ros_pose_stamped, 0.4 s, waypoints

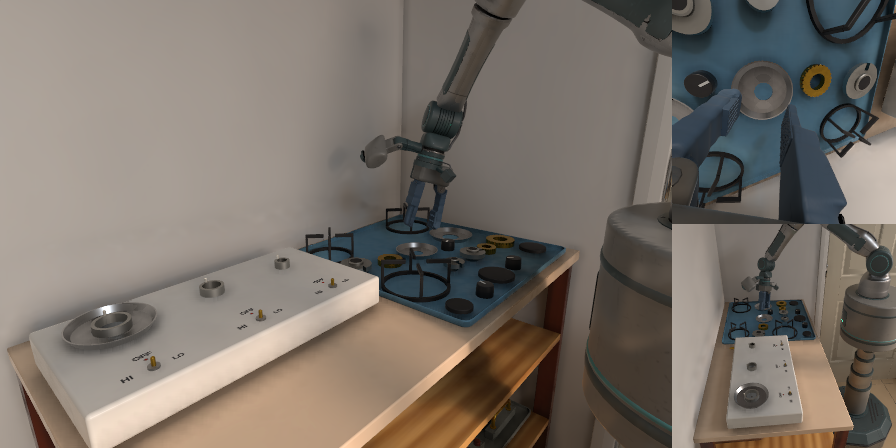R 637 -12 89, 9 27 -96, 29 91 28, 52. Base. Camera -122 686 387, 81 -51 -28, -54 -84 -3
pose: {position: {x: 0.6367, y: -0.0121, z: 0.0886}, orientation: {x: 0.152, y: 0.978, z: 0.141, w: 0.022}}
gripper: {position: 0.0520}
base: {forward: 0.0000, left: 0.0000, turn_left: 0.000}

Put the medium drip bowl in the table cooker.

pose: {position: {x: 0.6557, y: -0.1628, z: 0.0652}, orientation: {x: 0.217, y: 0.974, z: 0.056, w: 0.017}}
